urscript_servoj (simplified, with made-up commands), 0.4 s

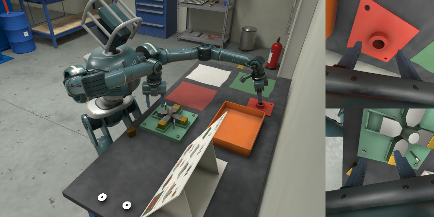R joints 116 8 -93 110 -66 82 -39, 301 47 130, 1 1 -100, 67 74 1, 56. L joints 97 59 -97 49 -94 79 26, 561 588 68, 20 16 -97, -58 81 1, 70. Torso joints 312. Base. Camera 1071 -571 819, -61 53 -58, 66 75 -1
right: servoj([2.0226, 0.1361, -1.6264, 1.9152, -1.1583, 1.4289, -0.6725])
right: rq_move(126)
left: servoj([1.6968, 1.0228, -1.6872, 0.8480, -1.6371, 1.3799, 0.4497])
left: rq_move(94)
set_torso([0.312])
set_base([0.000, 0.000, 0.0000])

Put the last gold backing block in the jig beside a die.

right: servoj([1.9775, 0.3532, -1.5993, 2.1215, -1.1920, 1.4688, -0.9351])
set_base([0.000, 0.000, -0.0001])
